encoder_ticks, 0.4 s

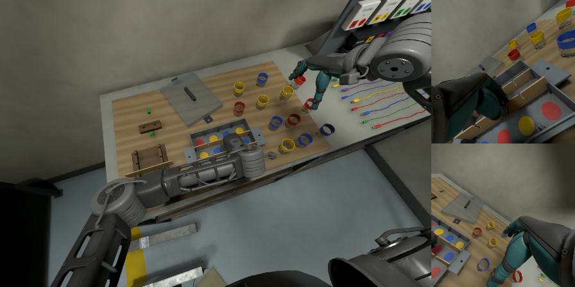R joints -20 84 39 130 76 -78 37, 445 -375 326, 0 1 -100, 100 0 0, 96, tips 15 -12 123, 21 106 124, 4 106 125, -13 107 122. L joints 60 -4 -91 91 20 -96 91, 426 -169 73, 5 4 -100, -100 1 -4, 0, tips 15 -40 124, 24 -53 125, 7 -53 125, -10 -43 55. Torso joints 417. Base. Camera 216 -20 698, 38 -14 -91, -34 -94 0
1819,3008,2490,3523,2912,1165,2470,96,15,-12,123,21,106,124,4,106,125,-13,107,122,2727,1998,1014,3081,2278,958,3081,0,15,-40,124,24,-53,125,7,-53,125,-10,-43,55,417,0,0,2048

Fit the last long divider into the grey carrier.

1819,3008,2490,3522,2912,1165,2470,96,15,-12,123,21,106,124,4,106,125,-13,107,122,2718,1997,1005,3068,2270,973,3085,0,16,-54,119,22,-47,122,6,-44,120,-10,-43,55,417,0,0,2048
